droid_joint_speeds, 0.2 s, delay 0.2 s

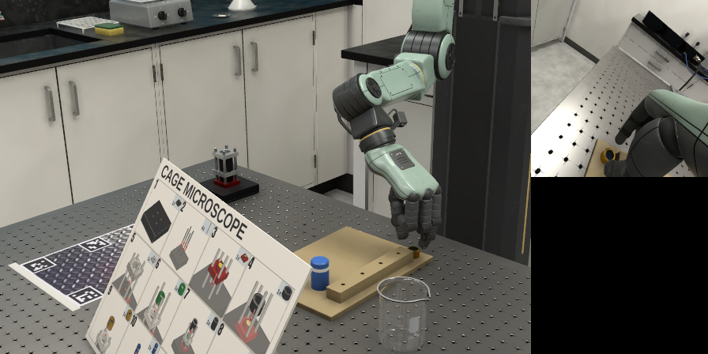R joints -15 4 91 35 -81 -69, 467 236 52, 0 1 -100, 11 99 1, 15, tips 19 32 148, 20 80 150, 8 53 89, -13 48 80. Torso joints 767. Camera 1519 1018 660, -63 -69 -36, -73 68 -3

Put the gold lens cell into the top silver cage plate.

[0.00, 0.00, 0.00, 0.00, 0.00, 0.00, 0.87, 0.000, 0.000, 0.000, 0.000, 0.000, 0.000, 0.000, 0.000, 0.000, 0.000, 0.000, 0.000, 0.000]
